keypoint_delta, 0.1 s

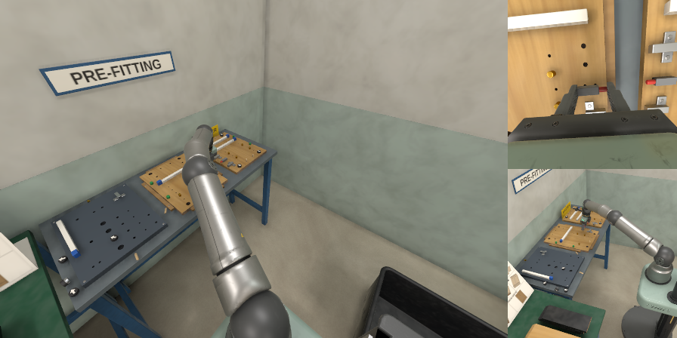R -253 645 799, -13 99 11, 63 0 78, 49. Base. Camera 674, 0 63 77, 100 0 0

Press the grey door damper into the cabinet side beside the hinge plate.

R500502500506499508493499493
